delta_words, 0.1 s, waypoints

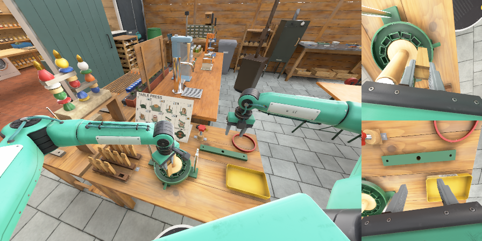R 278 473 422, 0 100 0, 98 0 -18, 60. L -58 519 277, 0 100 0, -66 0 -75, 26. Base. Camera 694, 0 67 74, 100 0 0

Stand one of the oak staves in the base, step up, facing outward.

R left 1 tipaway 0 L right 61 down 10 away 37 ccw 21 close 11 B500499500
